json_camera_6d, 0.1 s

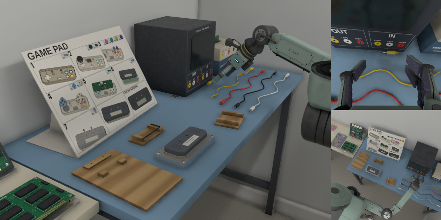R 218 -136 1369, -53 50 68, 53 -43 73, 92. Base. Camera 487, 0 -91 -41
{"arm": {"position": [0.218, -0.136, 1.369], "rotation": [-0.663, -0.747, 0.036, 0.528, -0.434, 0.730], "gripper": 0.092}, "base": [0.000, 0.000, 0.000]}

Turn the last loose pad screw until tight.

{"arm": {"position": [0.214, -0.137, 1.398], "rotation": [-0.662, -0.748, 0.038, 0.532, -0.434, 0.727], "gripper": 0.092}, "base": [0.000, 0.000, 0.000]}
